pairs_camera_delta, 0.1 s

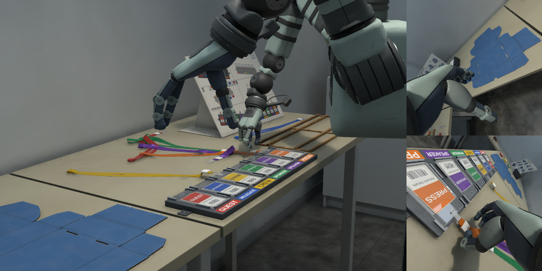R 147 35 1534, 6 97 24, -53 24 -81, 16, tips 14 20 91, 14 59 91, 5 36 62, -8 34 55. L -8 -20 732, 2 97 24, 98 3 -20, 81, tips 13 10 103, 18 -89 104, 3 -90 105, -11 -90 102. Base. Camera 427, -2 -97 -24

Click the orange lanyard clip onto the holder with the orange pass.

R: position x=+2 y=+3 z=+0 rotation rx=-4.6 ry=+0.9 rz=-5.3 grip=+1 thumb thumb_x=+0 thumb_y=+0 thumb_z=+0 index index_x=+0 index_y=+0 index_z=+0 middle middle_x=+0 middle_y=+0 middle_z=+0 ring ring_x=+0 ring_y=+0 ring_z=-1 | L: position x=+0 y=+0 z=+0 rotation rx=+0.0 ry=+0.0 rz=-0.1 | base forward=+0 left=+0 turn_left=+0.0
